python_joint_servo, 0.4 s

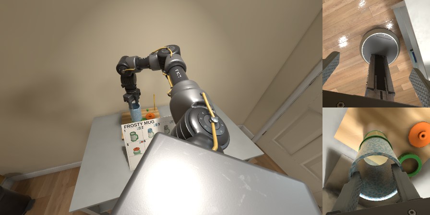R joints 110 64 -122 85 -76 9 116, 487 -563 258, 0 -1 -100, -10 -99 1, 47. L joints 137 24 -90 124 -79 46 -165, 362 136 536, 0 0 -100, 0 -100 0, 110. Torso joints 857. Base. Head -67 40. Camera 83 -78 763, 30 -70 -65, -92 -39 0
right.servo_j([1.912, 1.111, -2.129, 1.483, -1.334, 0.158, 2.025])
right.gripper.move(0.047)
left.servo_j([2.389, 0.416, -1.569, 2.162, -1.387, 0.803, -2.887])
left.gripper.move(0.110)
torso.move(0.857)
base.move(0.000, 0.000, 0.000)
head.move(-1.170, 0.703)

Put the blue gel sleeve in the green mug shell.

right.servo_j([1.909, 1.113, -2.129, 1.484, -1.331, 0.156, 2.025])
right.gripper.move(0.051)
left.servo_j([2.389, 0.417, -1.569, 2.163, -1.387, 0.803, -2.886])
head.move(-1.167, 0.702)
